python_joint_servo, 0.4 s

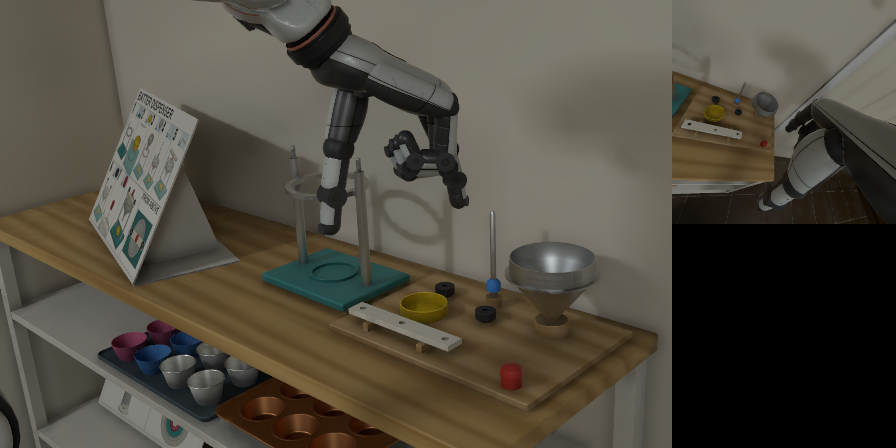R joints -12 -17 115 -25 53 4, 532 94 262, 1 0 -100, 100 -1 1, 91, tips 21 -12 176, 22 140 178, 9 62 106, -14 57 94, -30 55 85. Torso joints 490. Camera 171 -675 539, 33 88 -33, 92 -37 -8
arm.servo_j([-0.212, -0.302, 2.011, -0.432, 0.932, 0.068])
arm.gripper.move(0.091)
arm.move_thumb(0.021, -0.012, 0.176)
arm.move_index(0.022, 0.140, 0.178)
arm.move_middle(0.009, 0.062, 0.106)
arm.move_ring(-0.014, 0.057, 0.094)
arm.move_little(-0.030, 0.055, 0.085)
torso.move(0.490)

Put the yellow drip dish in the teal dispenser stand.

arm.servo_j([-0.334, -0.265, 2.068, -0.655, 0.856, 0.586])
arm.gripper.move(0.062)
arm.move_thumb(0.022, 0.010, 0.177)
arm.move_index(0.022, 0.120, 0.178)
